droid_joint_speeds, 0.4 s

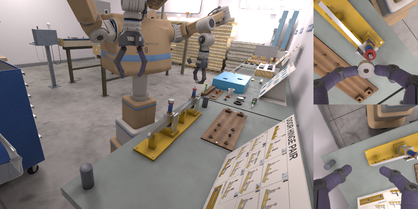R joints 142 36 -124 111 -75 37 74, 358 -292 1146, 0 0 -100, 12 99 0, 50, tips 0 -33 146, 0 33 147. L joints 118 22 -111 118 -69 18 158, 334 177 1035, -1 1 -100, -89 45 1, 23, tips 0 21 130, 0 -19 130. Torso joints 563. Base. Camera 878 -621 1311, -67 61 -42, 64 76 8

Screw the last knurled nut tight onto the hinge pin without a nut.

[0.00, 0.00, 0.00, 0.00, 0.00, 0.00, 0.00, 0.61, 0.000, 0.000, 0.000, 0.000, 0.000, 0.000, 0.00, 0.00, 0.00, 0.00, 0.00, 0.00, 0.00, 0.94, 0.000, 0.000, 0.000, 0.000, 0.000, 0.000, 0.000, 0.008, -0.025, 0.179]
